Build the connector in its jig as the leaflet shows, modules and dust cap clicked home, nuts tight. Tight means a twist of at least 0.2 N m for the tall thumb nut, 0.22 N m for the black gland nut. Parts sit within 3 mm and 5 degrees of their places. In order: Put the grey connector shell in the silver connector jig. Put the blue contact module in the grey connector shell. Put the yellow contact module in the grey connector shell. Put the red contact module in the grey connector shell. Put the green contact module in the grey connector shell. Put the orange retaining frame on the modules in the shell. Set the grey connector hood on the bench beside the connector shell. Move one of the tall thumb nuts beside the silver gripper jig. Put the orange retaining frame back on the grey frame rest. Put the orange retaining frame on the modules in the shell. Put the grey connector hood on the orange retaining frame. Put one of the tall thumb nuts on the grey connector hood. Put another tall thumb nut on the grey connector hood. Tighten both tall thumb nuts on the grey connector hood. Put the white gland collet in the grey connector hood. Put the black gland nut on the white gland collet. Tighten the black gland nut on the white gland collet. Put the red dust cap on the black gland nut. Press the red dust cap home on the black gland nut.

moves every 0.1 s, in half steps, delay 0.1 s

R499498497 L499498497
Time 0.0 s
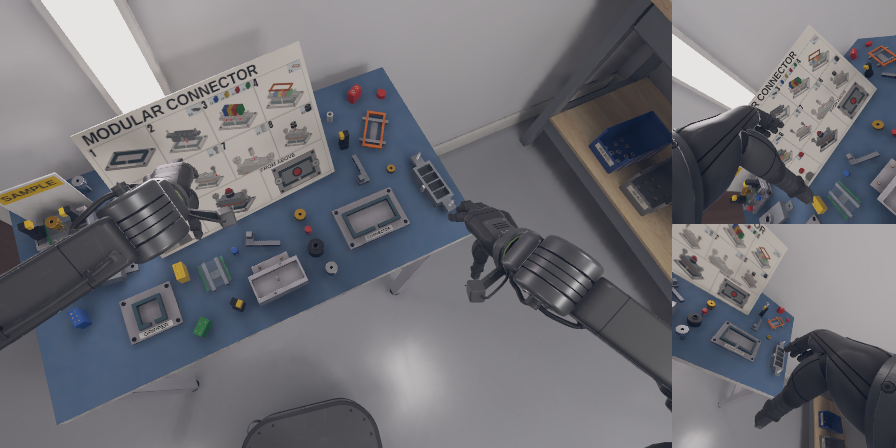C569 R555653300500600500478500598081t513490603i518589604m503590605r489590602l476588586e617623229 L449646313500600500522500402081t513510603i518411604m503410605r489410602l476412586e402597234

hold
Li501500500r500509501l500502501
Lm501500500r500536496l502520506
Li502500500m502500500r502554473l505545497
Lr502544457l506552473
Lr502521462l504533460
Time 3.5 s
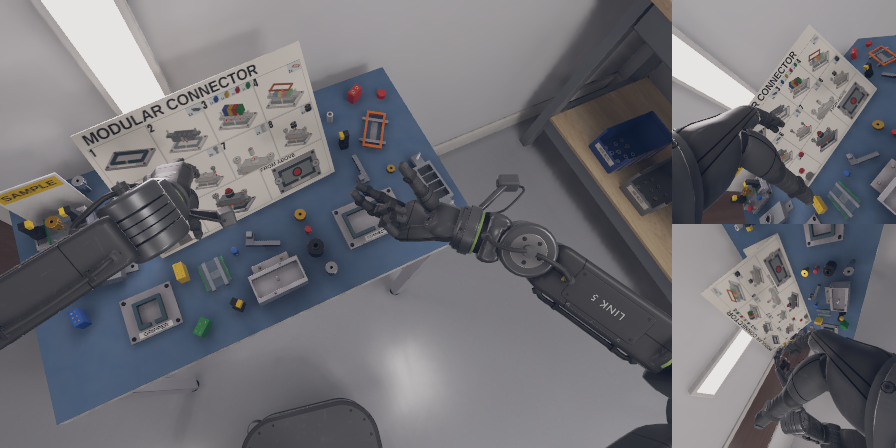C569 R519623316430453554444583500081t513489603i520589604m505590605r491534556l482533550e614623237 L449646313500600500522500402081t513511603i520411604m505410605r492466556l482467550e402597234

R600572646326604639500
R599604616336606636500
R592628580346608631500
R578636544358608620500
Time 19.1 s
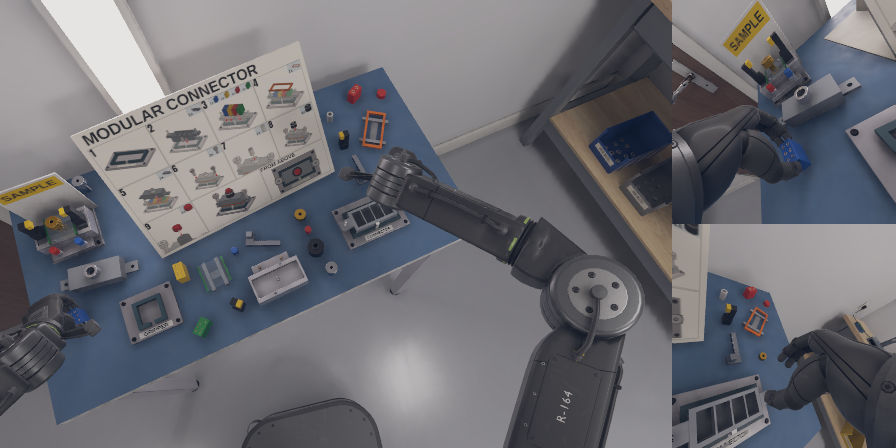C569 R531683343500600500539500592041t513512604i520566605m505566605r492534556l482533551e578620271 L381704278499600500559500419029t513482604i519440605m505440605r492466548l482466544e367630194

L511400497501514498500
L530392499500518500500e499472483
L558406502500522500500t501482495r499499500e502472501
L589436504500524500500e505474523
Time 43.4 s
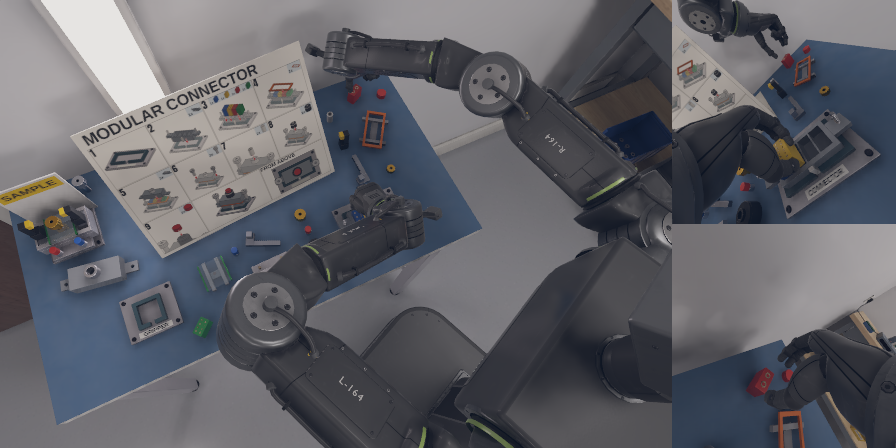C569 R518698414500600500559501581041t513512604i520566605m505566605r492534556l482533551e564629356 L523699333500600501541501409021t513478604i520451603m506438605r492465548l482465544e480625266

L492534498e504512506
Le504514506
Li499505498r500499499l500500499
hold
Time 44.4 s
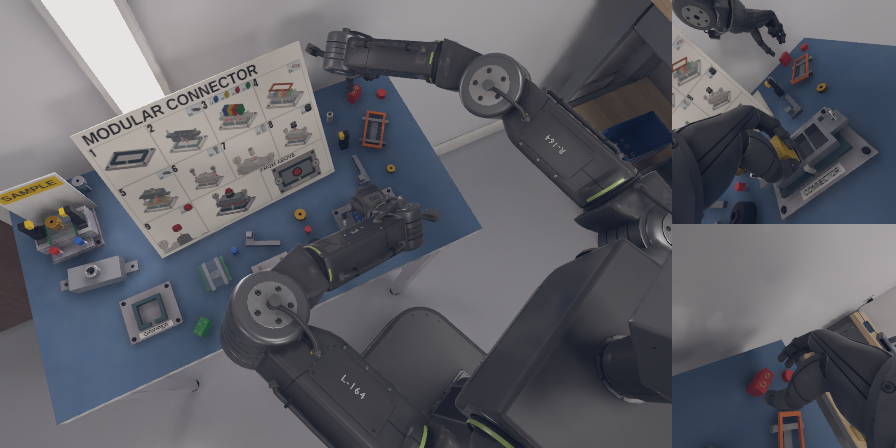C569 R518698414500600500559501580041t513512604i520566605m505566605r492534556l482533551e564629356 L524702333500600501541501409018t513478604i519456601m505438604r492464547l482465542e480626266

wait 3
L490518497t504470487i499500500m500519494
L490510497t503474490i499498501m500517495
L490504499t502477492i500497501m499516496
L490500499t502479493i500497501m499515496
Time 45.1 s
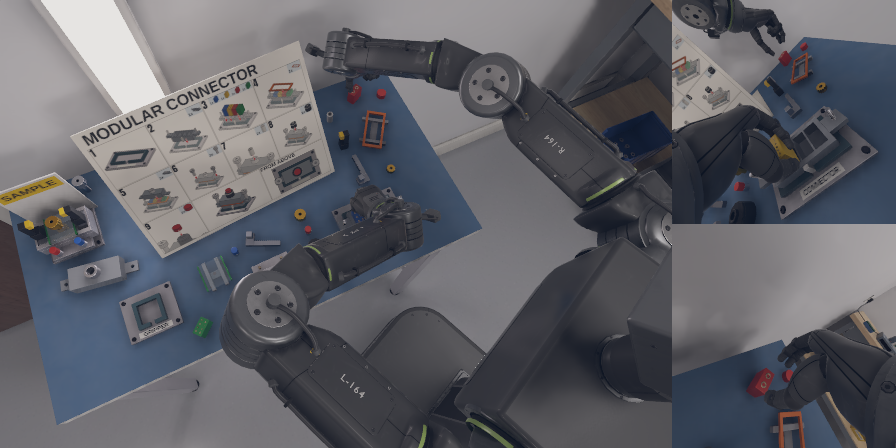C569 R518698415500600500559501580041t513512604i520566605m505566605r492534556l482533551e564629356 L524702333500600501541501409019t513478604i519455601m506438604r492464547l482465542e480627266

L492494498t502481494i500496502m500514497
L492488498t501482495
L492484498t501484495
L495482496499498502500t500486496
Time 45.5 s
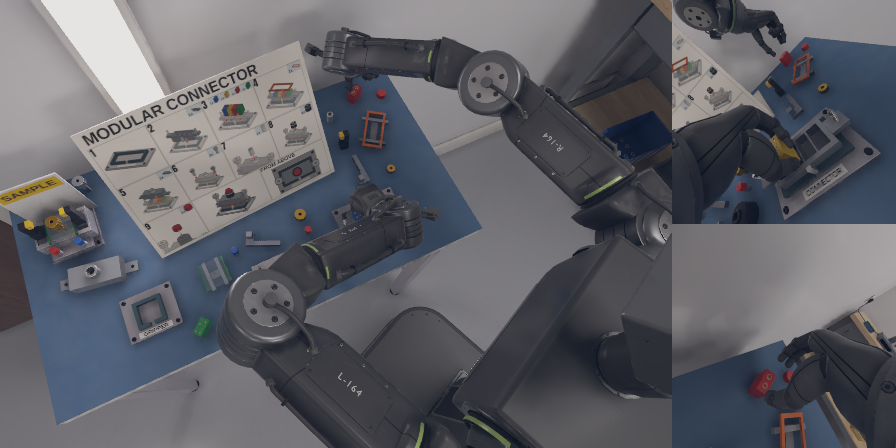C569 R517698415500600499559501580041t513512604i520566605m505566605r492534556l482533551e564629356 L523701333500600501541501409020t514476604i519453603m506436606r492464547l482465542e480626266

L502486501494498511500m499516495
L507492504489498520500t500488497e534476536
L510498508485498527500
L510500508485498527500t500493498i500496501m500513496
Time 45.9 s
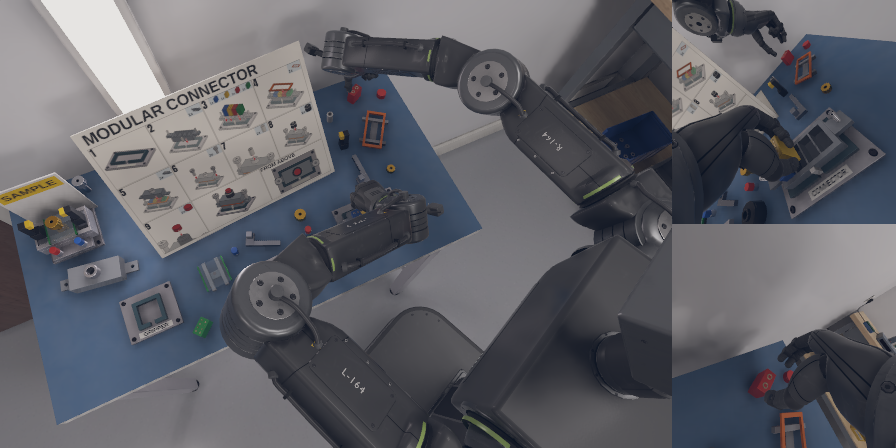C569 R517698415500600500559500580041t513512604i520566605m505566605r492534556l482533551e565628357 L523699334494600497542500409020t513476604i519452603m505436606r492464547l482465542e482623268

L507500504489500520500
L504500499494500511500t500493498
Li500499500m500511496
hold
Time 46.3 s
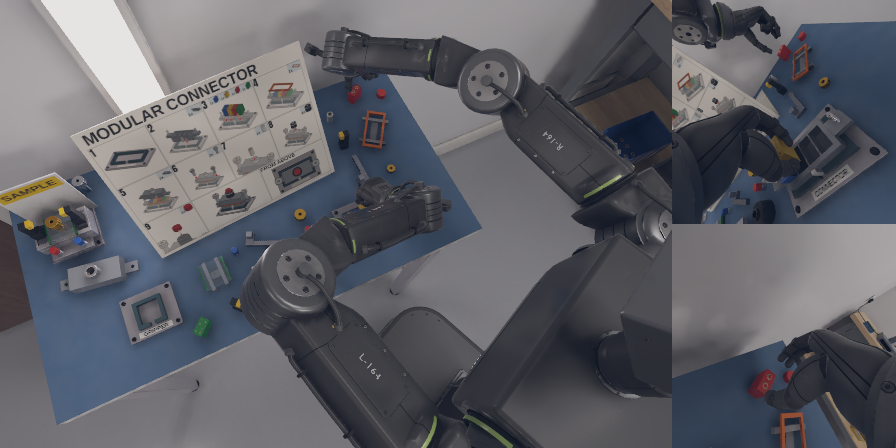C569 R517698415500600499559501580041t513512604i520566605m505566605r492534556l482533551e565628357 L524699335483598491542499409022t513478604i519450603m505437606r492464547l482465542e488621274

hold
hold
hold
L504480499m501509498
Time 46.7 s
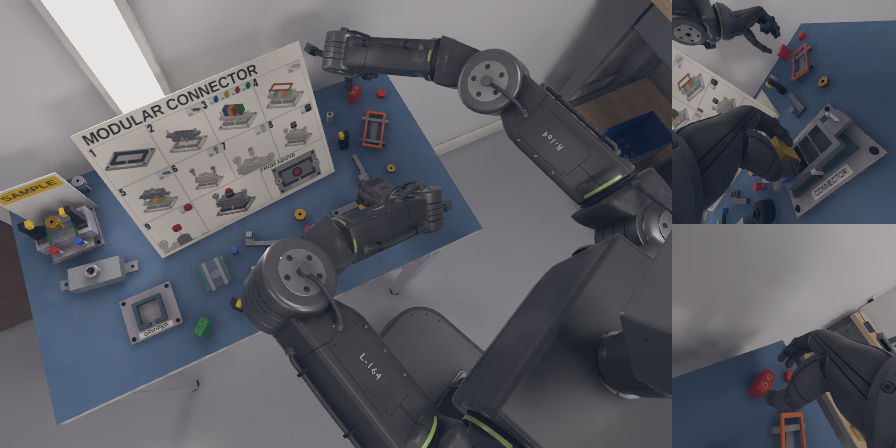C569 R517698415500600499559501580041t513512604i520566605m505566605r492534556l482533551e565628357 L524699335483598491542499409022t513478604i519450603m504437605r492464547l482465542e488621274

L511462504501502498500
L536454518503508497500
L565462534506514494500e517518518
L592476547509518490500e524562529
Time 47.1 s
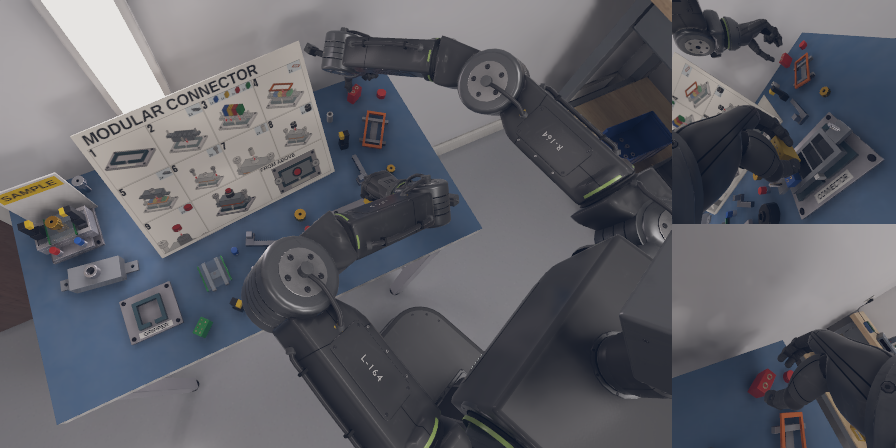C569 R517698415500600499559501580041t513512604i520566605m505566605r492534556l482533551e565628357 L527694337484598492540499408022t513478604i519450603m505437606r492464547l482465542e489619274

L604490555513522487500t499491498m500511497e527594532
L606504556513522485500t500489498i500501500e533616528
L600516554511522485500t500487496i500502499m500512496e541618524
L579538541511520487500t500486496m500513496e539610515
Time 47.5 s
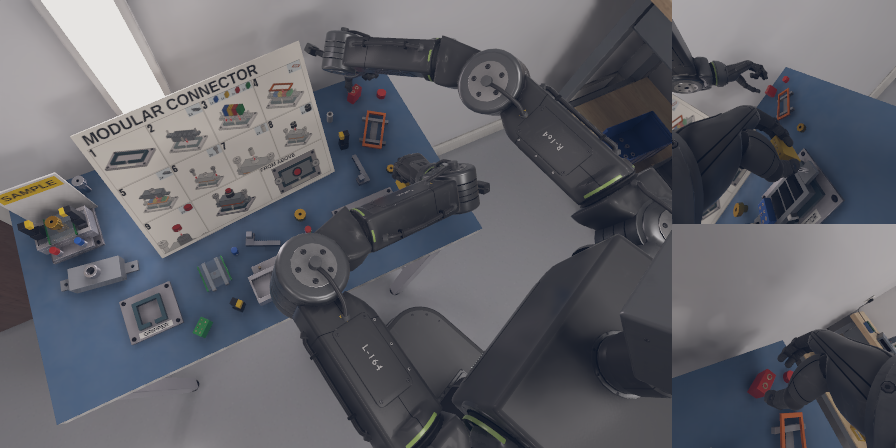C569 R517698415500600499559501580041t513512604i520566605m505566605r492534556l482533551e565628357 L545692346490600499528502404022t513478604i519450603m505437606r492464547l482465542e494631280

L556556529510518489500t500485496i499503499m500515496e528604499
L533566515509514490500e517598487
L515562505e511588480
L504550499e508568482
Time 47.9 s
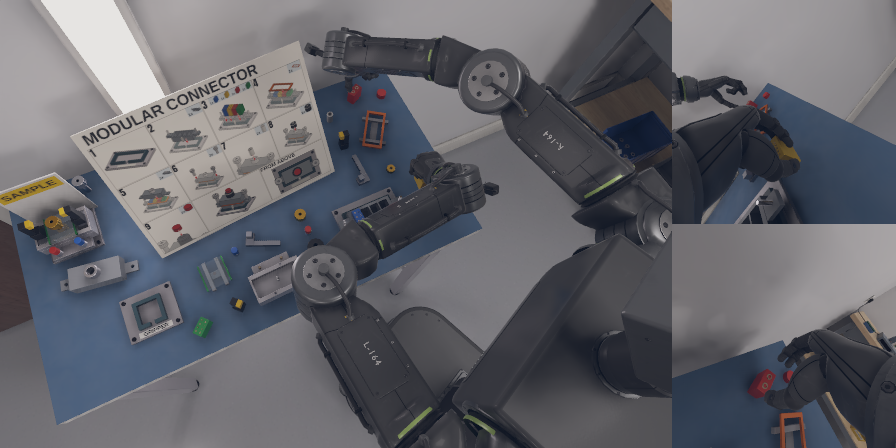C569 R517698415500600499559501580041t513512604i520566605m505566605r492534556l482533551e565628357 L554701352497600504519504402021t513478604i519451603m505438606r492464547l482465542e500649281

L501536496e507548485
L501520496t500490498i500500501m500511497e505528491
hold
hold
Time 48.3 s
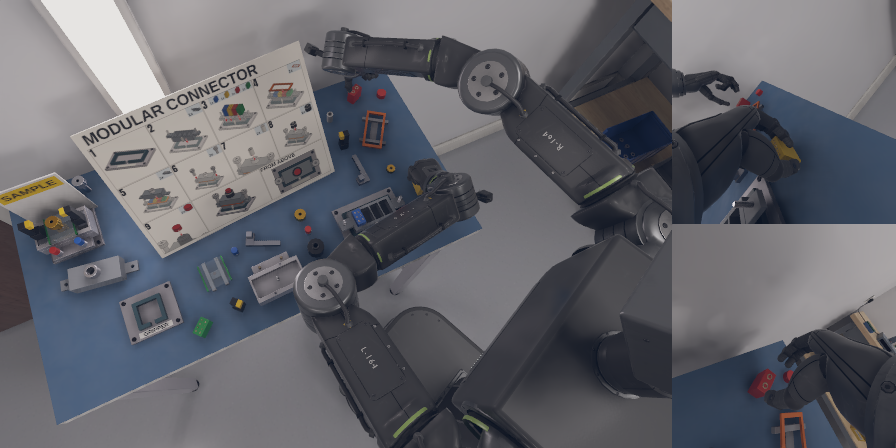C569 R517698415500600499559501580041t513512604i520566605m505566605r492534556l482533551e565628357 L554707352498600505518505402022t513479604i519451603m505438606r492464547l482465542e501658278

Li500500499
hold
hold
hold
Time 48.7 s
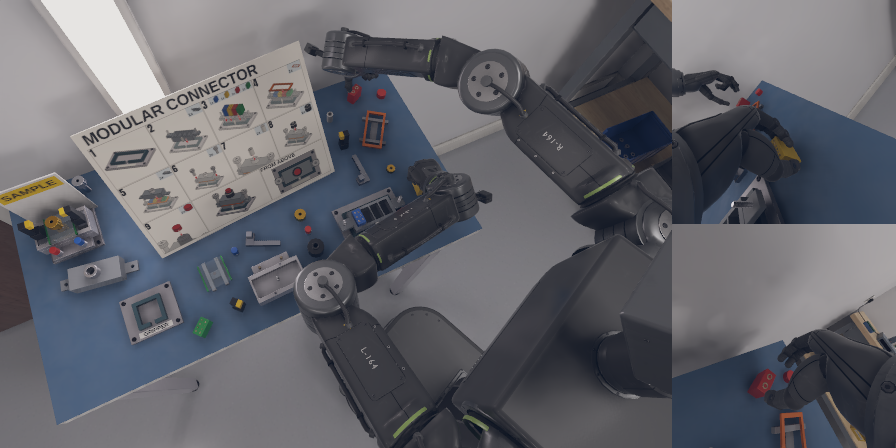C569 R517698415500600499559501580041t513512604i520566605m505566605r492534556l482533551e565628357 L554707352498600505519506402022t513479604i519451603m505438606r492464547l482465542e501659278

L501502496
L499506496e502518492
L499510496e504526489
L499510497e506528489
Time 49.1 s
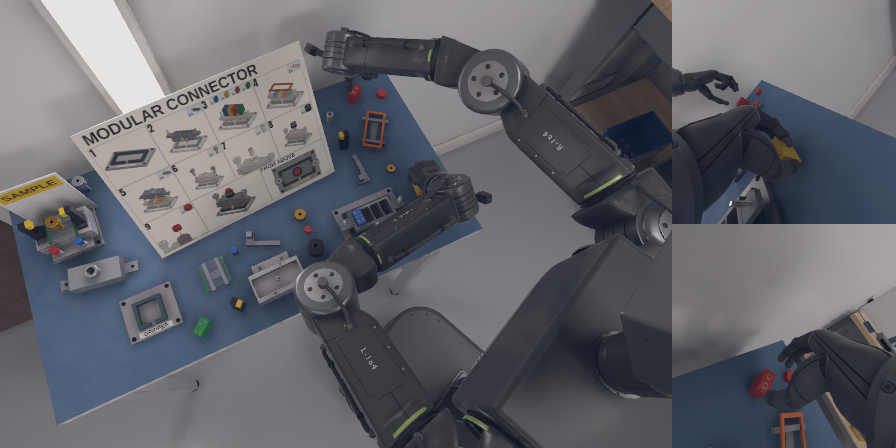C569 R517698415500600499559501580041t513512604i520566605m505566605r492534556l482533551e565628357 L554708352498600505518505402022t513479604i519451603m505438606r492464547l482465542e501659278

L501508498e504520493
L501506498
L501504496
Lt500492498m500508497
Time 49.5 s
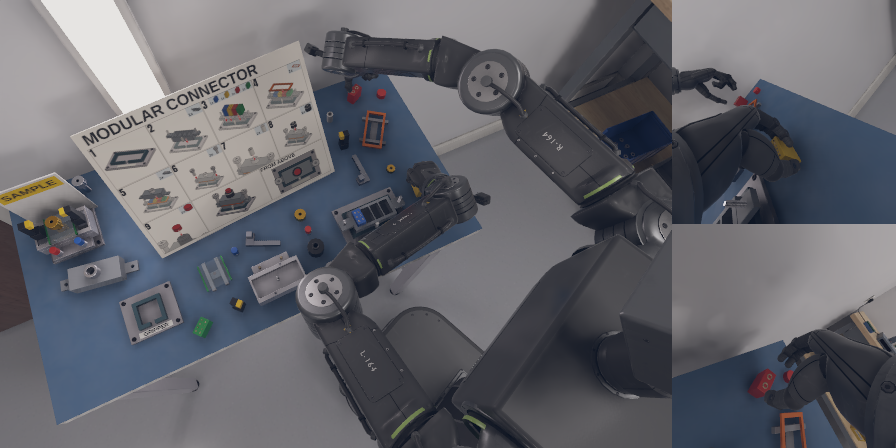C569 R517698415500600499559501580041t513512604i520566605m505566605r492534556l482533551e565628357 L554710352498600505518506402022t513479604i519451603m505438606r492464547l482465542e502663277

L499502496t500497499m500503499
Lt500501500m500499500
Lt500502500i500499500m500499500
Lt500502500i500497500m500499500
Lt500503500i500496500m500498500
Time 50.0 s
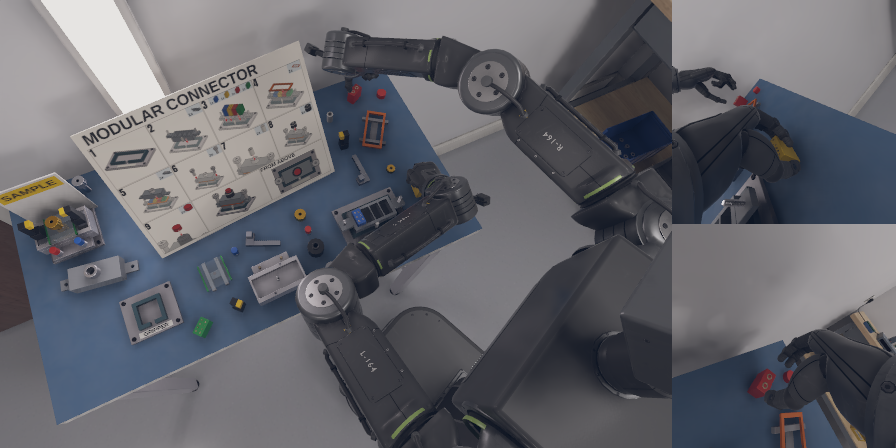C569 R517698415500600499559501580041t513512604i520566605m505566605r492534556l482533551e565628357 L554710352498600505518506402024t513480604i519451603m505436606r492464547l482465542e502664276

Lt500506500i500491501m500495499r500501501l500501501
L501498498t500508500i501487502m500493499l500501503
Li501487502m500497499r500500504l500502505
Lm500501500r500501504
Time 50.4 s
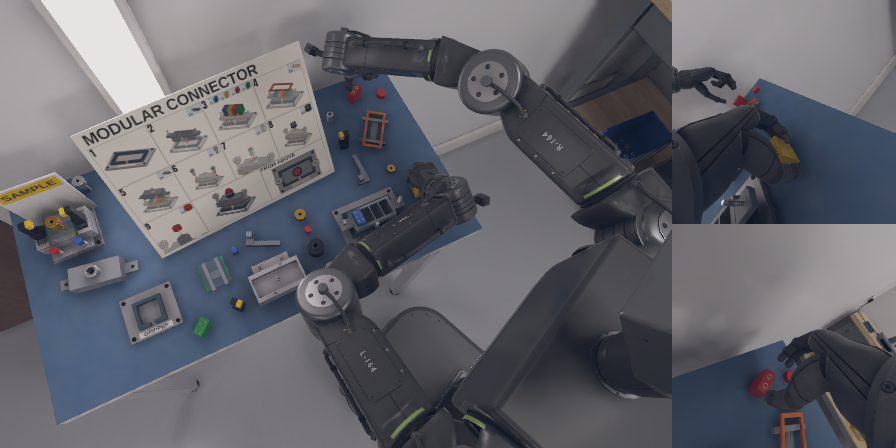C569 R517698415500600499559501580041t513512604i520566605m505566605r492534556l482533551e565628357 L554710352498600505519506402037t513486604i519442604m505431605r492465547l482466543e502664276

Li500495501m500502500r500501506
hold
Lr500500504l501500501
hold
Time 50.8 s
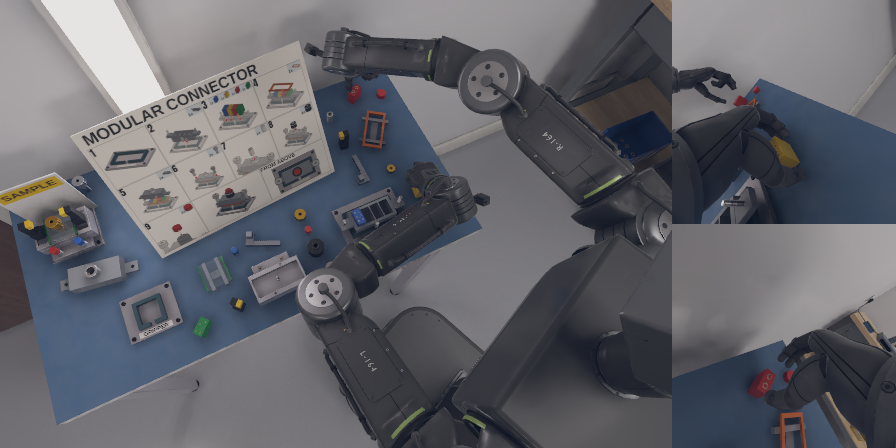C569 R517698415500600499559501580041t513512604i520566605m505566605r492534556l482533551e565628357 L554710352498600505519506402045t513489604i520433605m505432605r492466553l482467547e502664276

Ll500500501
L501490498l500500502
L501482498
L501474496500502500500
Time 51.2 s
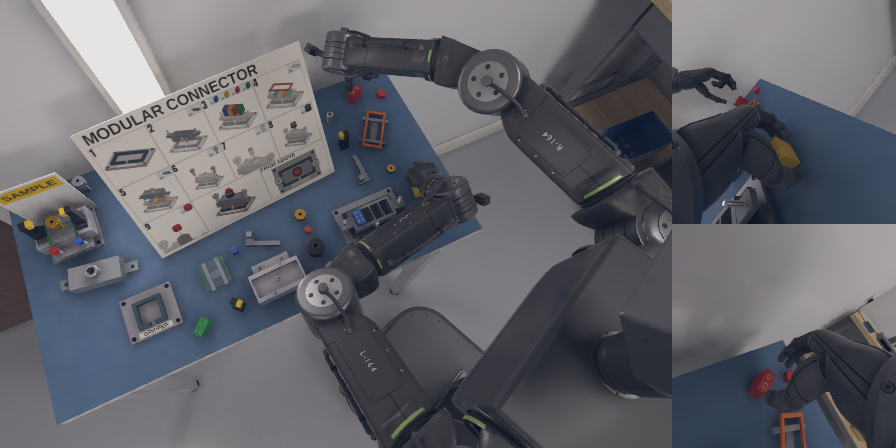C569 R517698415500600499559501580041t513512604i520566605m505566605r492534556l482533551e565628357 L554709352498600505518506402045t513489604i520432605m505432605r492466556l482467549e502663276

L499468496500500500500
L497462497498496499500
L496458501496490499500t500498500i500502500m500502500e496466513
L493460502495486496500t500494500r500500499e498452520
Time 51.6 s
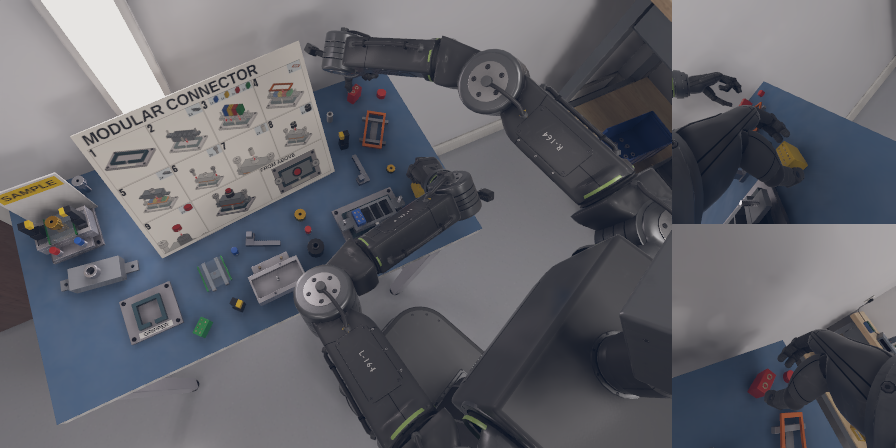C569 R517698415500600499559501580041t513512604i520566605m505566605r492534556l482533551e565628357 L554704352498600505519505402045t513489604i520432605m505432605r492466556l482467550e501662277

L493464502493482496500t500498500r500501500e498446520
L494474500492484498500e501454517
L496482501494486498500e502466513
L496490499e503480509
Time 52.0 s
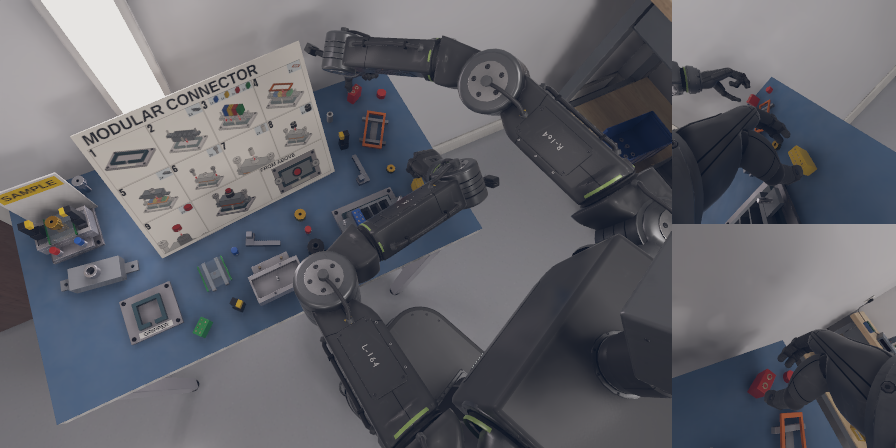C569 R517698415500600499559501580041t513512604i520566605m505566605r492534556l482533551e565628357 L553699352500600501528501404040t513487604i520434605m505433605r492467556l482467550e501654280

hold
hold
hold
hold
L499508496
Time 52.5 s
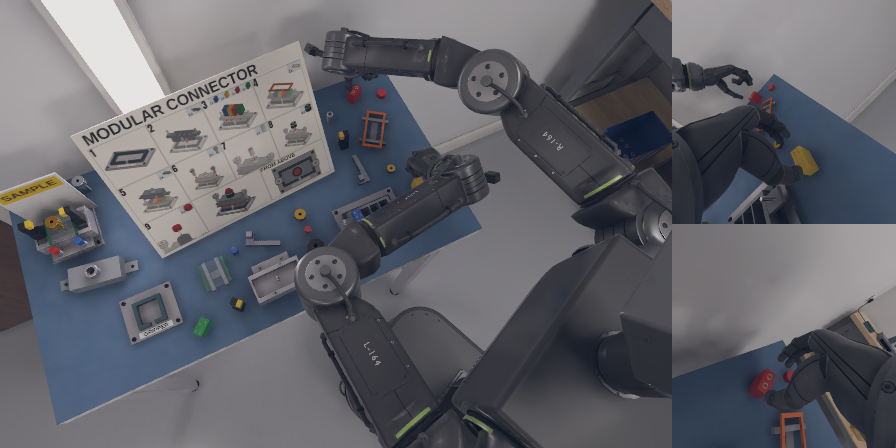C569 R517698415500600499559501580041t513512604i520566605m505566605r492534556l482533551e565628357 L553698352500600500531500405041t513487604i520434605m505433605r492467556l482467550e501651281

L499518496
L498526493
L500528494
L499526496
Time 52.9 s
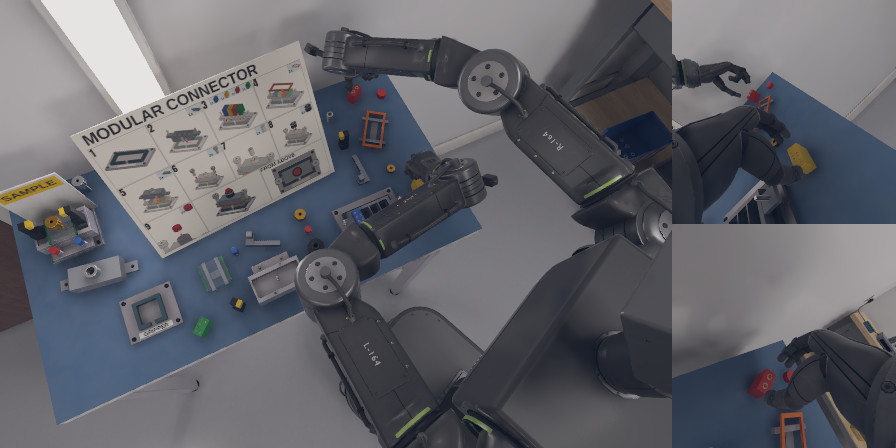C569 R517698415500600499559501580041t513512604i520566605m505566605r492534556l482533551e565628357 L553701352500600500531500405041t513487604i520434605m505433605r492467556l482467550e501652281

L499522496t500498500i500503500m500503500
L499516497t500496500i500505500m500505500
Lt500496500i500505500m500505500
L499504497t500496500i500505500m500505500
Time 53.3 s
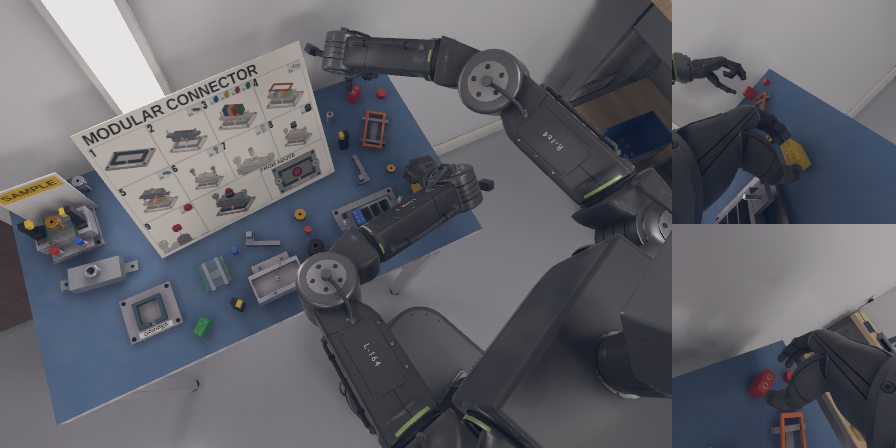C569 R517698415500600499559501580041t513512604i520566605m505566605r492534556l482533551e565628357 L552705352500600500531500405035t513485604i520437605m505437605r492467556l482467550e502655280

Lt500496500i500505500m500505500
Lt500501500i500501500m500501500
Lt500494499i500503499m500503499r500499499
Lt501486497i499506498m500505498r500500498l500500498
Lt502481495i499508498m500508497r500500497l501500498
Lt502482496
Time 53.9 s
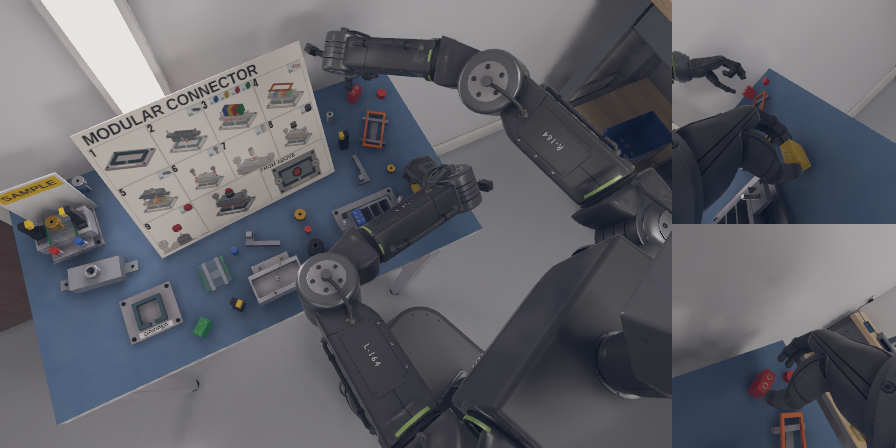C569 R517698415500600499559501580041t513512604i520566605m505566605r492534556l482533551e565628357 L552705352500600500531500405030t513483604i520441605m505440605r492466555l482467550e502655280

L501498498t501482496i499509498m499509497r500500498l501500498
L501488498r500500498
L501468498r500500498l500500498
L499440496501500503500r500500498l500500498e492458510
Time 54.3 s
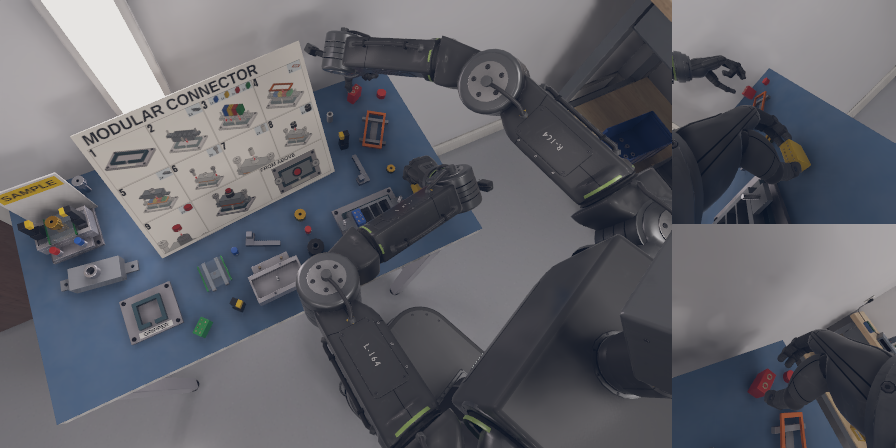C569 R517698415500600499559501580041t513512604i520566605m505566605r492534556l482533551e565628357 L552705352500600500531500405029t513482604i520441605m505440605r492467552l483467547e502655280

L494410492498496508500e491406520
L475402479496492511500r500500498l500500498e479368514
L445414461495490515500e463360496
L417440444493488516500e450378473
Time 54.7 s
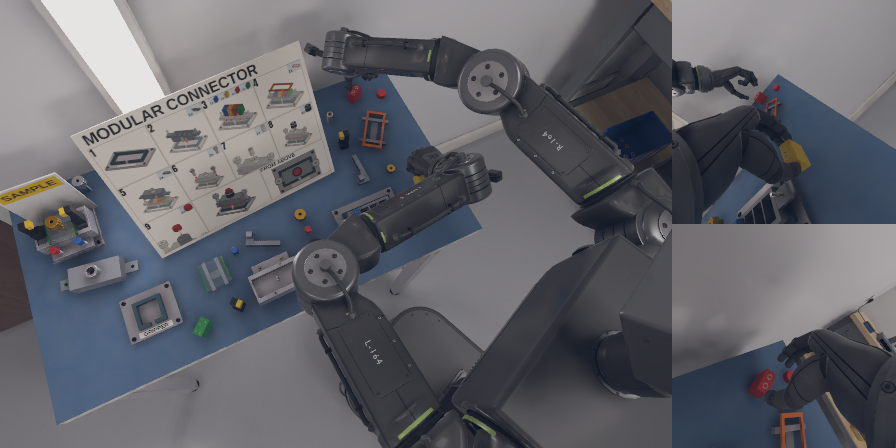C569 R517698415500600499559501580041t513512604i520566605m505566605r492534556l482533551e565628357 L551693351497600499533500406029t513482604i520441605m505440605r492467550l482467545e500642282

L396468430493488516500r499499499l500499499e439406455
L396494430491488516500e448420454
L407516438491490514500e464428461
L429534452492492512500e485440476
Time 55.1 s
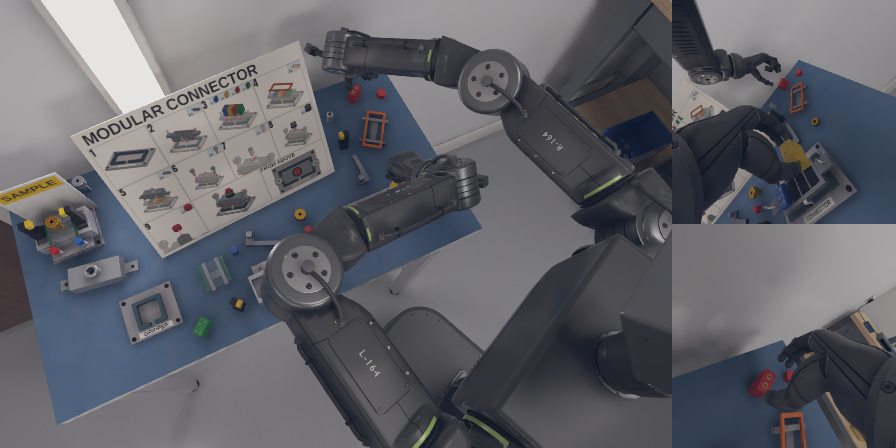C569 R517698415500600499559501580041t513512604i520566605m505566605r492534556l482533551e565628357 L535686341488599496539501408029t513482604i520441605m505440605r492466548l482466544e491624277

L454546466495494509500r500499499l500499499e501460492
L475546481e508482502
L489538490e508500507
L496526494
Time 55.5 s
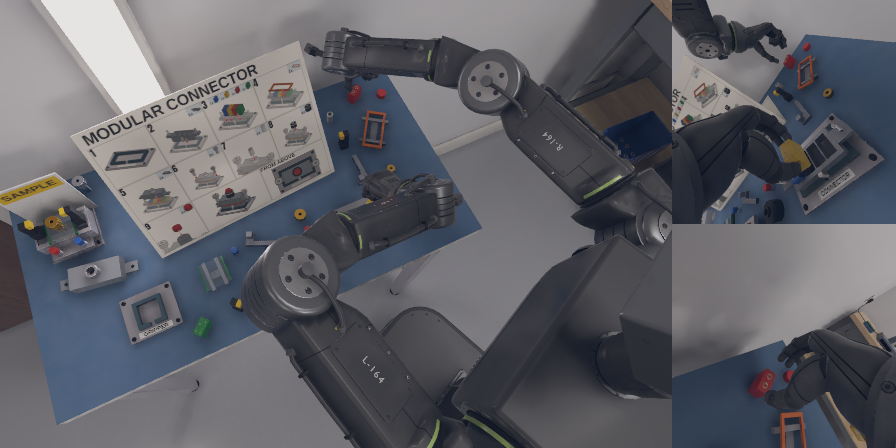C569 R517698415500600499559501580041t513512604i520566605m505566605r492534556l482533551e565628357 L526692335482598492542500409029t513482604i520441605m505440605r492465548l482465543e489616274

hold
hold
hold
hold
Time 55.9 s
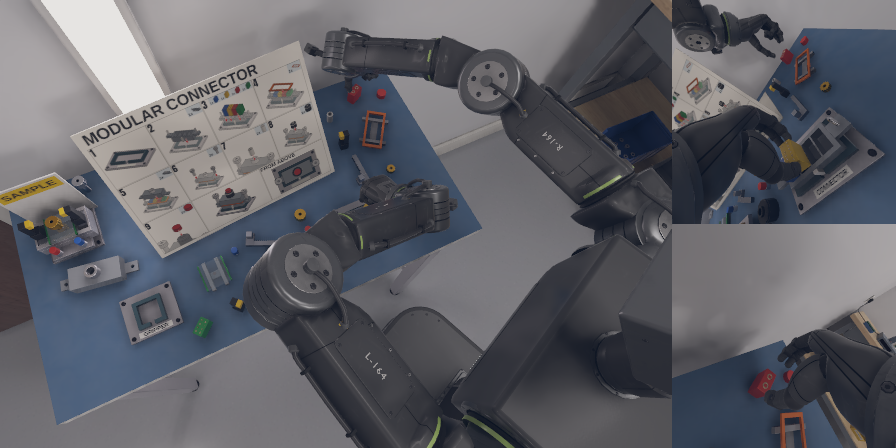C569 R517698415500600499559501580041t513512604i520566605m505566605r492534556l482533551e565628357 L525696334482598492542500409029t513482604i520441605m505440605r492465547l482465543e490617275

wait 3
L499498497500498500500t500491498i500505499m500504499r500499500
L496498499t501500500i500501500m500501500r500500499
L492498498499498497500t500501500i500499500m500499500r500501500
L491498495499498497500t500499500r500501500
L491500495
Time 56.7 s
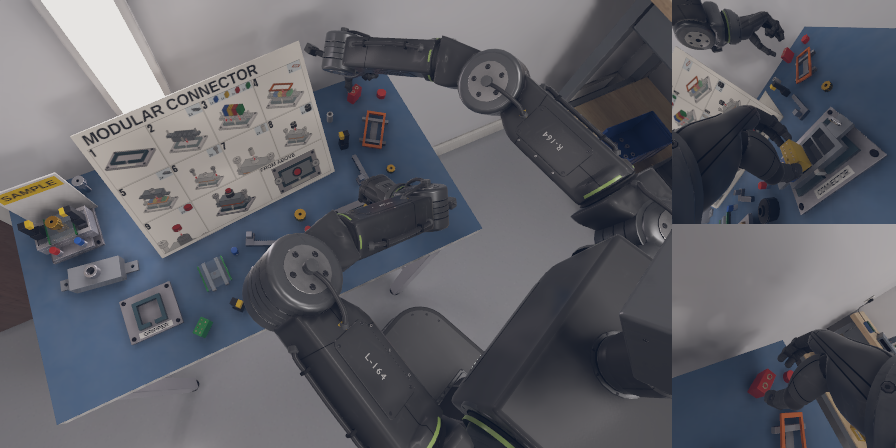C569 R517698415500600499559501580041t513512604i520566605m505566605r492534556l482533551e565628357 L524696334483598491543499410032t513484604i520440605m505439605r492465547l482465543e490617275

L496504494i500501500m500501500
L499506497
L501506498
L501504498503500499500
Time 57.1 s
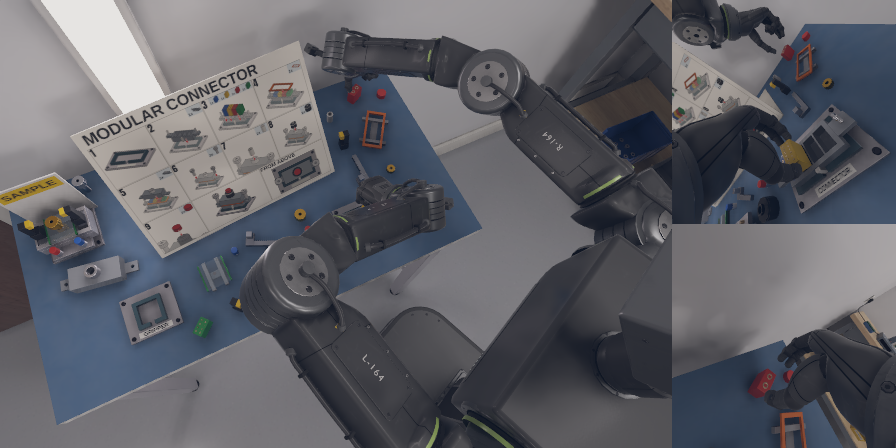C569 R517698415500600499559501580041t513512604i520566605m505566605r492534556l482533551e565628357 L524697334483598491544499410032t513484604i520439605m505439605r492466547l482465543e489618274

L501502496504500493500t500497500i500502500m500502500
L497500495507500485500m500502499
L494500494509500480500
L490500492511500478500t500497499
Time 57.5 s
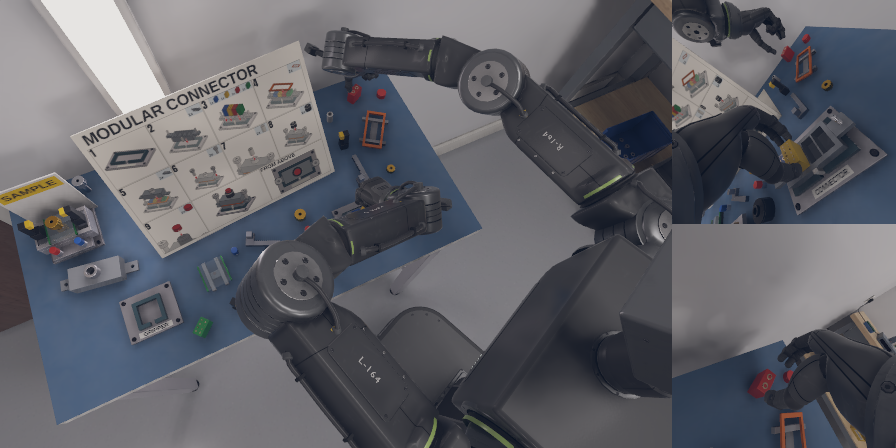C569 R517698415500600499559501580041t513512604i520566605m505566605r492534556l482533551e565628357 L524697334488599493544499410032t513484605i520440605m505440605r492466547l482465543e487619273

L492502493511500480500t500491498i500504499m500503499r500501508l500502507
L494504494507500484500t502477494i499511497m500510497r500500506l500502506
L496506494506500489500t504464486i498518494m500517493r500499503l500500503
L497510495t505461483i498521493m499519492r500500498l501499498
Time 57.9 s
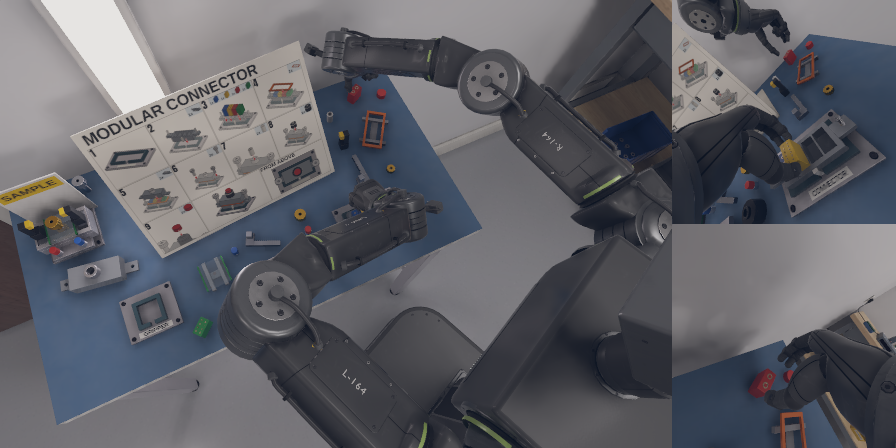C569 R517698415500600499559501580041t513512604i520566605m505566605r492534556l482533551e565628357 L523698333499600498544499410029t513482604i520441605m505440605r492466553l482467548e482621268

L499514497m499519492r500500498e498508499
L499518497i497521493r500500498e501506503
L499522497r500500498l500500498
L501522498r500500498
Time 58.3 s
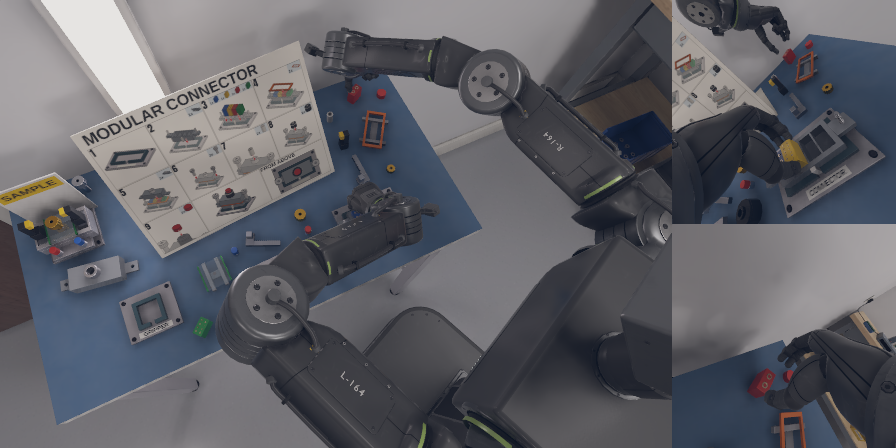C569 R517698415500600500559501580041t513512604i520566605m505566605r492534556l482533551e565628357 L522700333501600499544499410028t513481604i520441605m505441605r492466551l482466545e481623267

L501520498
L499522497r500499498l500499499
L499522497
hold
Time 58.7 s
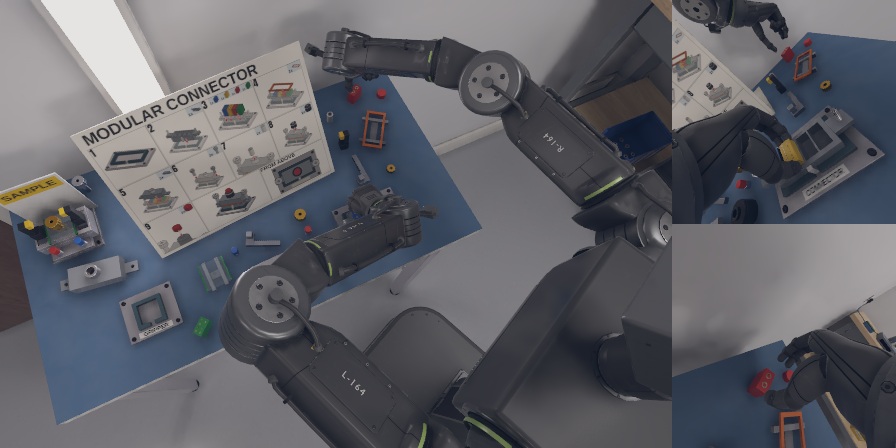C569 R517698415500600500559501581041t513512604i520566605m505566605r492534556l482533551e565629357 L522702333501600500543499410028t513481604i519441605m505441604r492465548l482466544e481624267

hold
Lt504461482i498520493r499499499l500500499
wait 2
R501508498 L499508497t503466486i499517495m500515494
R499518497 L499502497t502476492i500512497m500511496
R499528497503498499500 L499500497t501491498i500504499m500504499
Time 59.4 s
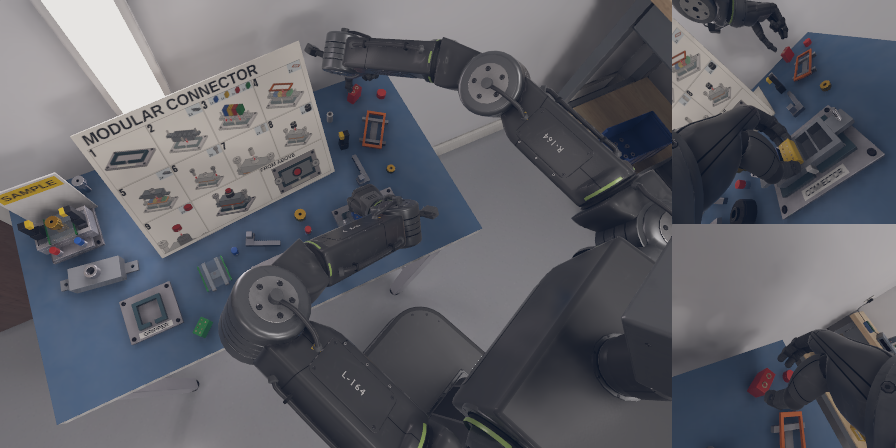C569 R517698414500600500559501580041t513512604i520566605m505566605r492534556l482533551e564629356 L522702333501600500543499410028t513481604i519441605m505441604r491464547l482465543e481624267

R499530497 Lt500501500i499500500m499500500
R501526496 L501488498i499499500m500499500
R501522496t500503500i500497500m500498500 L499474496t500501500i499498500m500498500
R503514497t500505500i500495500m500495500 L489454488500502500500t500501500i500497500m500498500
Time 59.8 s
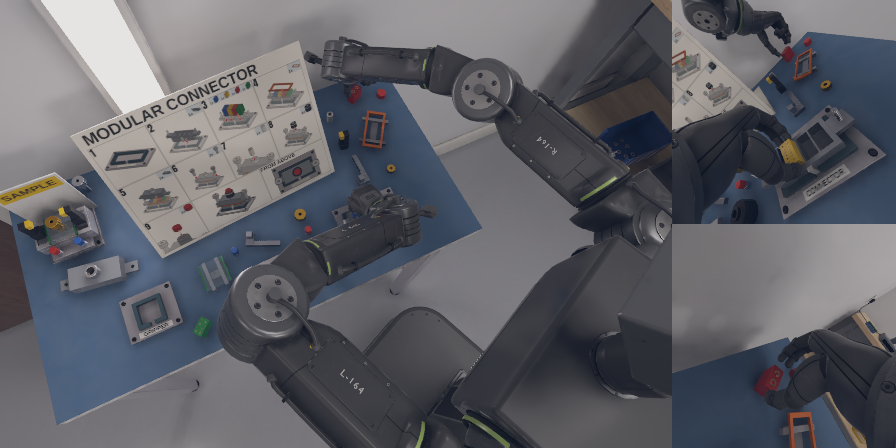C569 R517703415500600500559499581041t513512604i520566605m505566605r492534556l482533551e563632356 L522702333501600499544499410032t513484604i519440605m505440605r491464547l482465543e481624267

R501508496t500505500i500495500 L475444479500504500500t500505499i500494500m500494500r500501501l500500501e478456463
Rt500504500i500495500m500495500 L450452460500512500500t500505500i501495500r501502503l500501503e460456434
Rt500504500i500495500m500495500 L426468442500520500500t500503500i501497500m500497500r500501505e446464407
Rt500499500i500501500m500495500e500512500 L405484429500528500500l501501505e439476383
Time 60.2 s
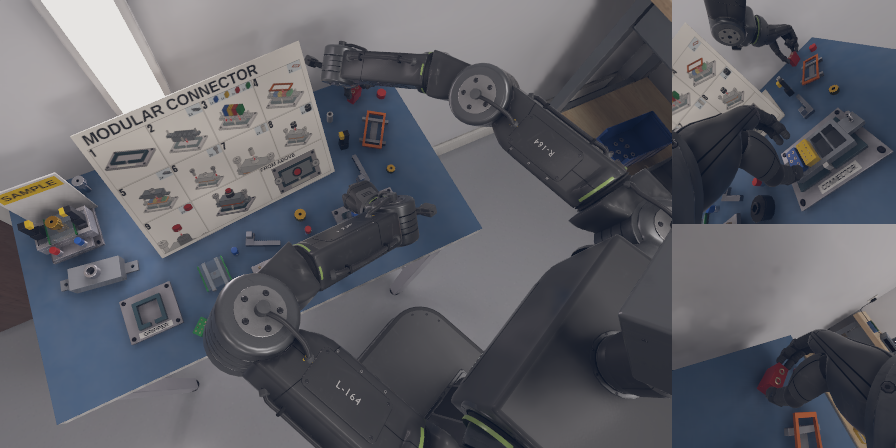C569 R517706415500600500559499581032t513516604i520561605m505562605r492534556l482533551e563634355 L518694331501600499541499409041t513488604i519435605m505435605r491465548l481466544e478618261

Rt500506499i499498499m500498499r500500499l500500499 L399492423500532500500t500499500r500500502l500500503e444482370
R503500497t501514497i499495498m500496498r500500497l501500498 L395496422500534500500r500500502e455482367
R505496497t501520495i499491498m500494497 L398498420500534500500l500500501e467484369
R505480497t501518496m500493498l501500498 L397498422500534500500r500500502e474500367
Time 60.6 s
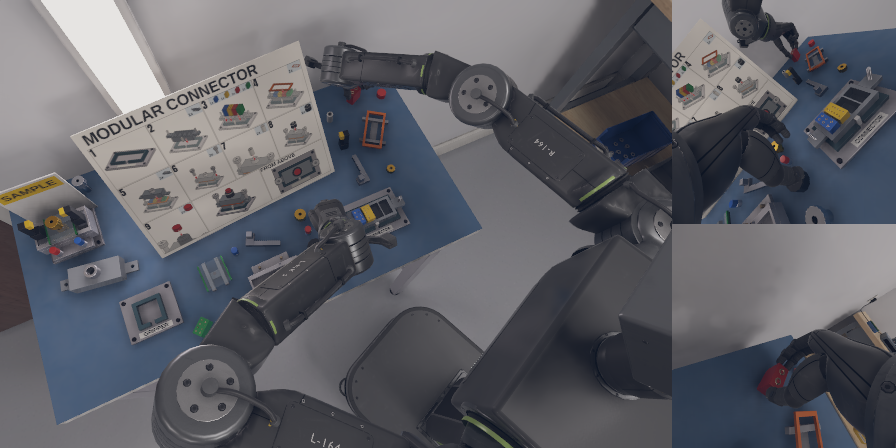C569 R517706415501600501559499581030t513517604i520560605m505560605r492534555l482533550e563635356 L502692318500600500524500403042t513488604i520434605m505434605r492466552l481466548e468614240

R508460496499498502500i499491499m500492498r500500498l501500498 L399498423500532500500r500500502l501500501e481518372
R520436490501492503500r500500498 L397498422500532500500e488530374
R536426480501484503500r500500498l500500498 L397500422500534500500l500500501e495540379
R561436467503474503500 L397500422499534502500r500500501e502552391
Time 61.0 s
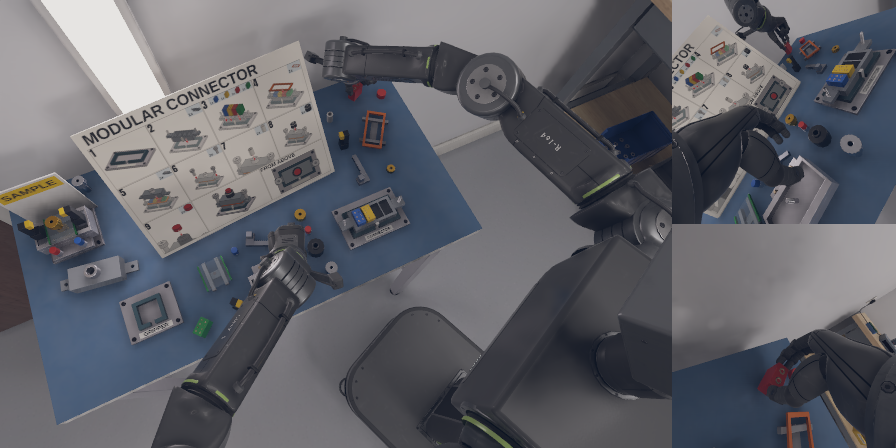C569 R518700414500600501557499582029t513518604i520560605m505560605r492534552l483533547e566629358 L484692305501600500505499400041t513488604i520434605m505434605r492466554l482466549e464616217

R579458456503468505500r500500498l500500498 L399498423499536502500e507550408
R584480441500464506500 L399500423499536502500e510544423
R579492427500462506500e620462531 L399500423502536501500e511536440
R556498411498460506500i499491498r500501498l500501498 L400500425502534501500l501501500
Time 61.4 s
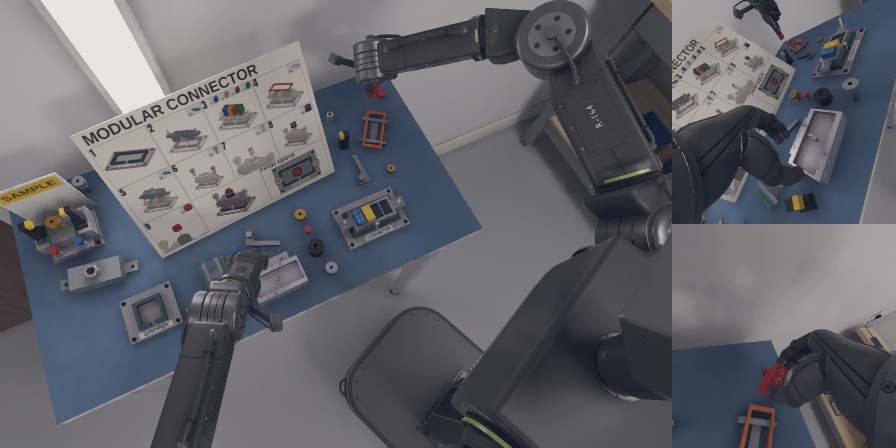C569 R528692408497600503543498590029t513518604i520560606m505560605r492534550l482533545e584612365 L466692292500600499485499401041t513488604i520434605m505434605r492466555l482466549e465624200

R534498402500460506500 L404498427500532500500
R515500397500462506500 L412500434500526500500
R503500394499462508500 L424504442500520500500
R495500393498462508500t502517496r500501499l500501499 L443514456
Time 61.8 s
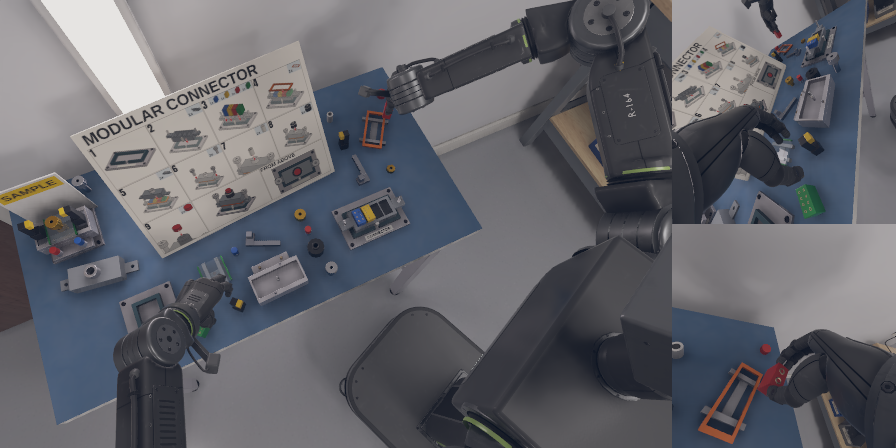C569 R535692393492600503521499598029t513518604i520560606m505560605r492534548l482534543e599609368 L449692280501600500467500406041t513488604i520434605m505434605r492466555l482467550e467629193

R493500393498460508500e507490498 L463524471499506502500
R492500394498460506500e497490497 L482528486
R494500395498460506500e491490495 L494526494
R492500394498460508500 L499516497
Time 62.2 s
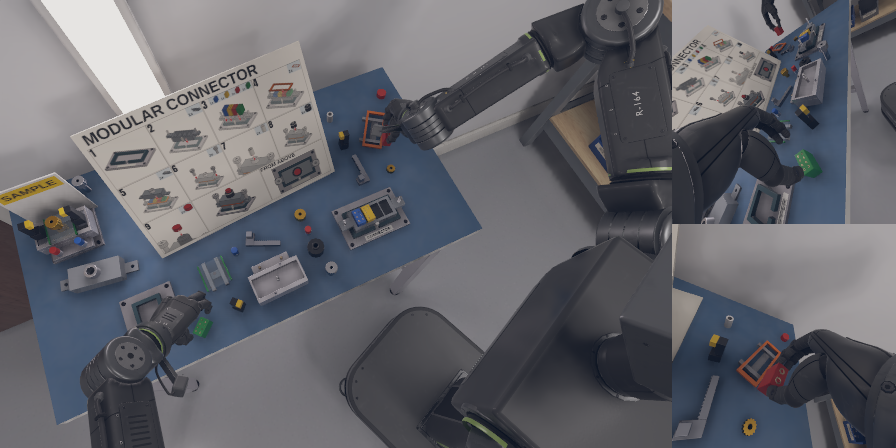C569 R534692375488599500498499600029t513518604i520560606m505560605r492535547l482535543e601607368 L441695274501600500462500407041t513488604i520434605m505434605r492466555l482467550e467631193

R492500394498460508500
R492500394496460507500
R494500397496462507500e476500496
R492502401496466505500
